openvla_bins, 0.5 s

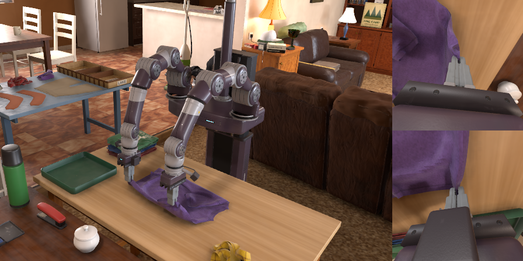R -294 208 1640, -8 93 36, -59 25 -77, 5. L -91 266 1417, -7 93 37, -60 26 -76, 3. Base. Camera 1711, 5 -91 -40

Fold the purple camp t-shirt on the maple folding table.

136 119 136 124 127 130 19 152 106 149 126 127 129 4 128 128 128
